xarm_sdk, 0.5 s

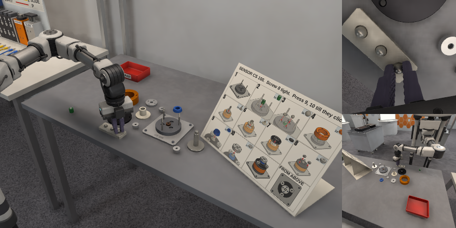R 542 -268 27, 0 0 -100, 87 -49 0, 12. Base. Camera -76 -909 693, 69 46 -57, 55 -83 0
arm.set_servo_cartesian([541.7, -267.8, 26.9, -179.9, -0.1, 60.5])
arm.set_gripper_position(95)
base.move(0.0, 0.0, 0.0)

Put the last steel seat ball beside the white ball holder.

arm.set_servo_cartesian([541.5, -267.8, 23.3, -180.0, -0.1, 60.5])
arm.set_gripper_position(172)
base.move(-0.1, 0.1, 0.0)
